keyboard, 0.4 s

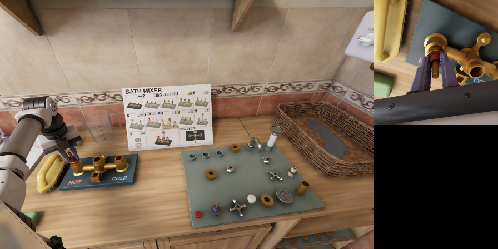R -444 485 426, 0 100 0, 74 0 67, 17. Base. Head 28 37. Camera 1473, 0 61 80, 100 0 0

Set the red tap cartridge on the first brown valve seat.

> d1 f4 z10
